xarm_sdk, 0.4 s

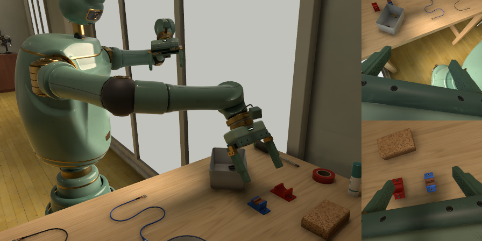R 683 -411 106, 36 -49 -80, -81 -59 0, 110. L 405 60 316, 5 -75 -65, -100 0 -8, 110. Camera 515 -1054 468, -5 94 -33, 100 4 -4
right.set_servo_cartesian([682.5, -411.1, 106.0, -179.9, -37.2, -53.9])
right.set_gripper_position(850)
left.set_servo_cartesian([404.6, 59.9, 315.9, -173.3, -48.8, -94.9])
left.set_gripper_position(850)

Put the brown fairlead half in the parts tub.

right.set_servo_cartesian([683.3, -412.0, 63.4, -180.4, -37.1, -53.8])
left.set_servo_cartesian([406.4, 59.5, 273.8, -173.5, -48.8, -94.7])
